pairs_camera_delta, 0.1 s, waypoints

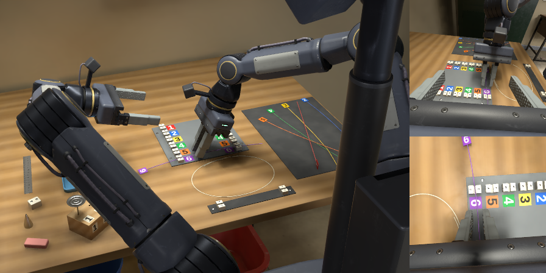R -15 32 1389, -38 82 42, -35 -55 76, 16. L -133 -66 1322, 90 7 44, 35 51 -79, 110. Base. Camera 807, -1 -84 -55

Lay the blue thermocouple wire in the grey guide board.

R: position x=+0 y=+0 z=+0 rotation rx=+0.2 ry=+0.2 rz=-0.4 | L: position x=+0 y=+0 z=+0 | base forward=+0 left=+0 turn_left=+0.0
